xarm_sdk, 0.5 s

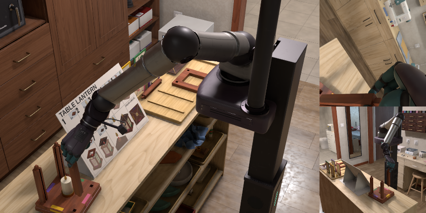R 430 479 1103, 39 6 -92, -10 99 2, 8, tips 16 30 124, 15 61 126, 6 44 63, -10 42 56, -22 42 51. Base. Camera -353 1294 2148, 39 -70 -60, -87 -49 0
arm.set_servo_cartesian([430.5, 478.7, 1102.5, 179.0, 23.4, -174.5])
arm.set_gripper_position(70)
arm.move_thumb(15.9, 29.9, 123.9)
arm.move_index(15.3, 61.4, 125.6)
arm.move_middle(6.2, 44.2, 63.5)
arm.move_ring(-9.7, 42.4, 56.4)
arm.move_little(-22.0, 41.7, 51.4)
base.move(0.0, 0.0, 0.0)

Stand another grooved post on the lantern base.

arm.set_servo_cartesian([425.4, 511.4, 1071.9, 178.6, 23.7, -173.7])
arm.set_gripper_position(0)
arm.move_thumb(17.1, 44.4, 119.4)
arm.move_index(17.4, 46.0, 120.5)
arm.move_middle(6.1, 44.2, 63.9)
arm.move_ring(-9.8, 42.6, 56.3)
arm.move_little(-21.6, 41.6, 51.6)
base.move(-0.2, 0.0, 0.0)
